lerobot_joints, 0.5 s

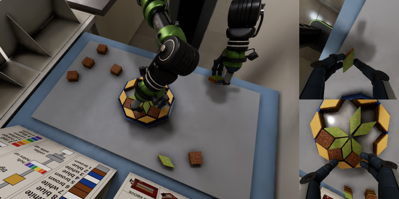R joints -34 25 76 -39 -91 -106, 578 30 80, 0 0 -100, -72 70 0, 51, tips 0 -35 145, 12 34 146, -12 33 146. L joints -6 -26 131 -21 -69 -148, 354 232 68, 1 0 -100, 90 43 0, 20, tips 0 18 145, 12 -18 146, -12 -21 147. Torso joints 735. Base. Camera 783 116 587, -41 -17 -90, -39 92 0
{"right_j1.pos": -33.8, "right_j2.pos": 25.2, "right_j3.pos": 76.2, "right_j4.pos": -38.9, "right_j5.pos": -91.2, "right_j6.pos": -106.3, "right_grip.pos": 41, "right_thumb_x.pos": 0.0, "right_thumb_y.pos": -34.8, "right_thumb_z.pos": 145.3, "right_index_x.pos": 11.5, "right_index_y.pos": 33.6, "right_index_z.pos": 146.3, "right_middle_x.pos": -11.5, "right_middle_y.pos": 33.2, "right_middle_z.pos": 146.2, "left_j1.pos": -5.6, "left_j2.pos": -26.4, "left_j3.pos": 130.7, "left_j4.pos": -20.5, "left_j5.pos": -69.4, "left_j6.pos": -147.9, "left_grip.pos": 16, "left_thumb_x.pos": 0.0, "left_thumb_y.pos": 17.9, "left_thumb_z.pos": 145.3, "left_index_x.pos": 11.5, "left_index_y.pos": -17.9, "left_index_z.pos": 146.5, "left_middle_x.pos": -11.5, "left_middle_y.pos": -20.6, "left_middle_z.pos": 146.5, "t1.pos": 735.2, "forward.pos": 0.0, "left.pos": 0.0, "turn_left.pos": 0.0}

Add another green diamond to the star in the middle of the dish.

{"right_j1.pos": -23.8, "right_j2.pos": 13.0, "right_j3.pos": 95.2, "right_j4.pos": -40.3, "right_j5.pos": -99.1, "right_j6.pos": -107.1, "right_grip.pos": 41, "right_thumb_x.pos": 0.0, "right_thumb_y.pos": -34.4, "right_thumb_z.pos": 145.3, "right_index_x.pos": 11.5, "right_index_y.pos": 33.6, "right_index_z.pos": 146.4, "right_middle_x.pos": -11.5, "right_middle_y.pos": 33.5, "right_middle_z.pos": 146.2, "left_j1.pos": -18.8, "left_j2.pos": -15.4, "left_j3.pos": 126.7, "left_j4.pos": -20.2, "left_j5.pos": -76.8, "left_j6.pos": -149.6, "left_grip.pos": 4, "left_thumb_x.pos": 0.0, "left_thumb_y.pos": 14.4, "left_thumb_z.pos": 143.9, "left_index_x.pos": 11.5, "left_index_y.pos": -16.1, "left_index_z.pos": 145.9, "left_middle_x.pos": -11.5, "left_middle_y.pos": -18.2, "left_middle_z.pos": 145.9, "t1.pos": 735.1, "forward.pos": 0.0, "left.pos": 0.1, "turn_left.pos": 0.0}
